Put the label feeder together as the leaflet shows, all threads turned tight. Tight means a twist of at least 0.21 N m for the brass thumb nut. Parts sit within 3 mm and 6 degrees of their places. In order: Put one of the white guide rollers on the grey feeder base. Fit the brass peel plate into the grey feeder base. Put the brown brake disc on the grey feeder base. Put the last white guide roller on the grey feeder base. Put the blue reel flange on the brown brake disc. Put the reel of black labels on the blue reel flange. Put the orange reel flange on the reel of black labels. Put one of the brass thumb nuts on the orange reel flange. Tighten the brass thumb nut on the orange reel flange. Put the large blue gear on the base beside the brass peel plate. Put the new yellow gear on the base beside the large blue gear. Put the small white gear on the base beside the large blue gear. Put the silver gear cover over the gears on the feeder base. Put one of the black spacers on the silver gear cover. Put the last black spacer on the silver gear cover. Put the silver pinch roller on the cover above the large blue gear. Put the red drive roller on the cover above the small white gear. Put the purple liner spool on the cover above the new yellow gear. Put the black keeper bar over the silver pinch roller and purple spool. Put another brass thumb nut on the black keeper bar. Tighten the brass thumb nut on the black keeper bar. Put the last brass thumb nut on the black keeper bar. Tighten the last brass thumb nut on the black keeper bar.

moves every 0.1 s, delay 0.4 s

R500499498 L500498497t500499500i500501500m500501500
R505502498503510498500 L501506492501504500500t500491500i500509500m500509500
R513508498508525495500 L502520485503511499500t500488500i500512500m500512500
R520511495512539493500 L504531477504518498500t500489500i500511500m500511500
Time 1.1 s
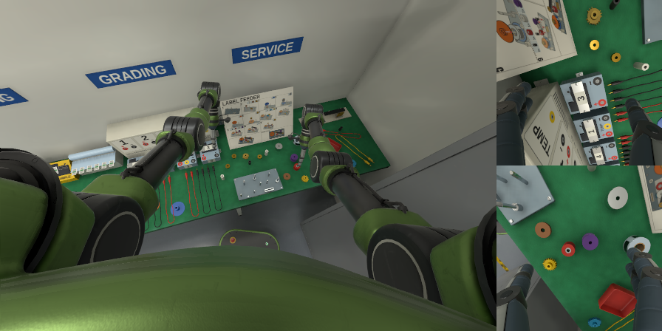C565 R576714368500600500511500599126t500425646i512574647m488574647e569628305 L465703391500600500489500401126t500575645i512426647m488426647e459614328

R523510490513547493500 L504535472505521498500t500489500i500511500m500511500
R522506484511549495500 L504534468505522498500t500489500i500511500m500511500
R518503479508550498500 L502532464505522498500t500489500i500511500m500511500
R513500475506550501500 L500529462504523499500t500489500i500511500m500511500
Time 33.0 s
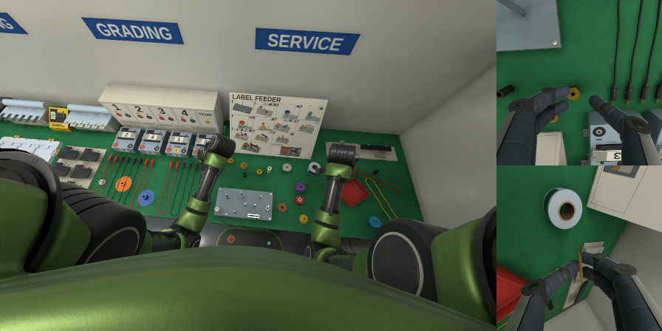C565 R597687337519582555451460577000t500494645i512508646m488508646e561655238 L466693337500600500403499526027t500522646i512479646m488478646e453655253

R459495488482448486500
R459495489483447487500
R459496489484447488500
R459496489484446490500
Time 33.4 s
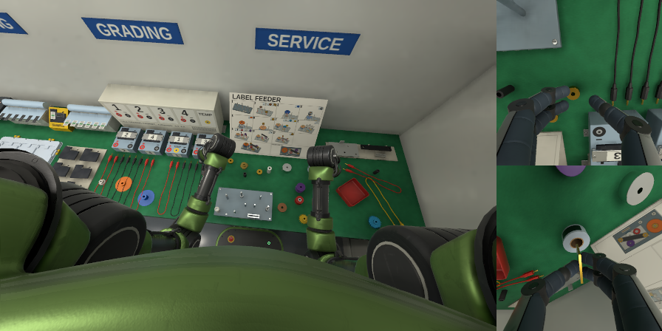C565 R582685333509591541409491539000t500493645i512508646m488508646e562654233 L466693337500600500403499526027t500522646i512479646m488478646e453655253

R459495489484446491500
R459495489485445493500
R460496489486446494500
R460496489486446496500
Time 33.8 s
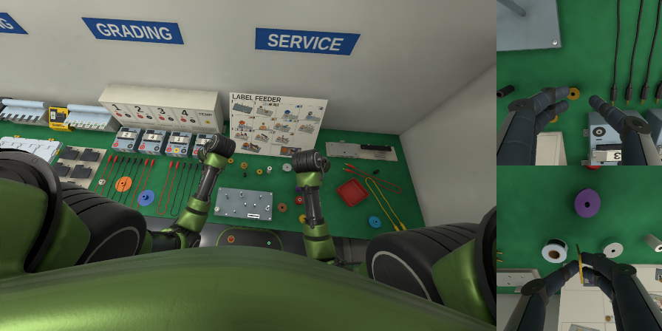C565 R568684329502597524403507477000t500493645i512508646m488508646e564654230 L467693337500600500403499526027t500522646i512479646m488478646e453655254

R467496491489456497500
R480497495493473499500
hold
hold
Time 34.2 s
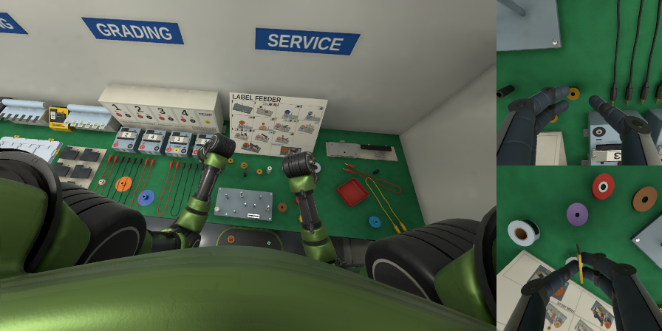C565 R555683326499600508432506427000t500493645i512508646m488508646e565654229 L467693337500600500403499526027t500522646i512479646m488478646e453655254

hold
hold
hold
hold
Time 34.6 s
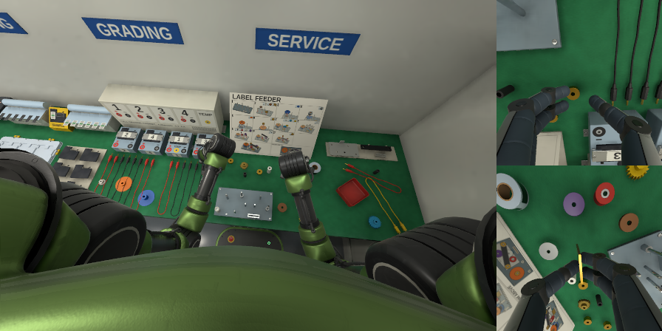C565 R548682324500600500459500409000t500493645i512508646m488508646e565654230 L467693337500600500403500526027t500522646i512479646m488478646e453655253

R501500499
hold
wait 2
B499500500
B492503500
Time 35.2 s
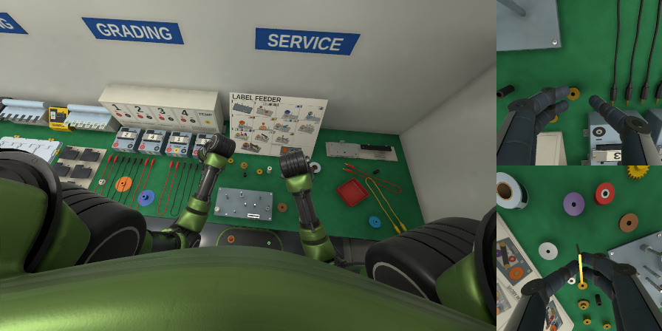C565 R548682324500600500459500409000t500493645i512508646m488508646e565654230 L467693337500600500403500526027t500522646i512479646m488478646e453655253

B478509499
B463516499
B453519499
R496497494501500499500 B451520499
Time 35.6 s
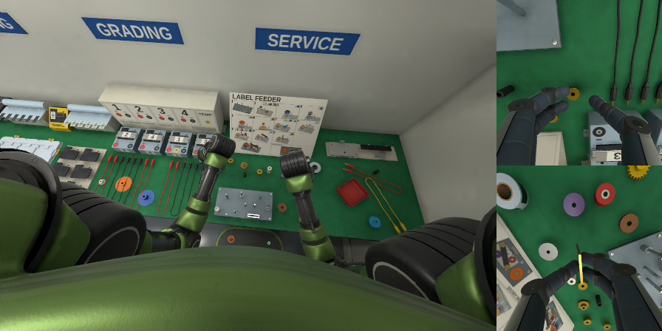C565 R548683324499600499459499409000t500493645i512508646m488508646e564654230 L466693336499600500403499526027t500522646i512479646m488478646e452655253

B455518498
B466515499
B481508499
hold
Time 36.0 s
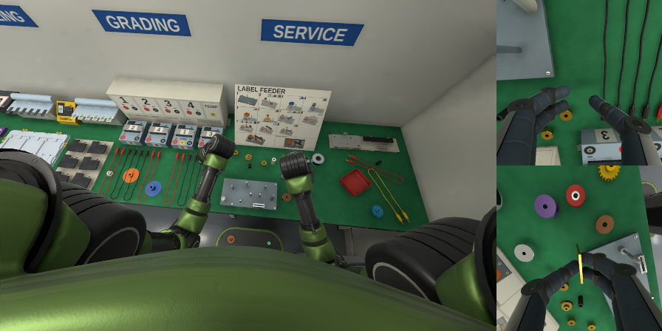C565 R549682324500600500459500409000t500493645i512508646m488508646e565654230 L467693336500600501403500526027t500522646i512479646m488478646e453655253

R503502505
Rt500512495i500487494
hold
hold
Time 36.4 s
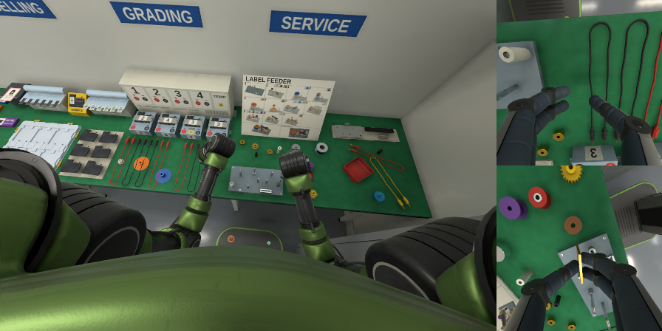C565 R549682326500600500459500409000t500493645i512508646m488508646e566654232 L467693338500600501403500526027t500522646i512479646m488478646e454655256

hold
hold
hold
hold
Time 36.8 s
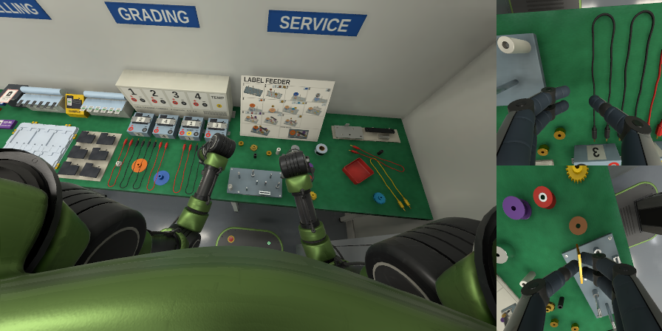C565 R548682324500600500459500409000t500493645i512508646m488508646e565654230 L466693337499600500403499526027t500522646i512479646m488478646e452655253

hold
hold
hold
R496482496500498500500
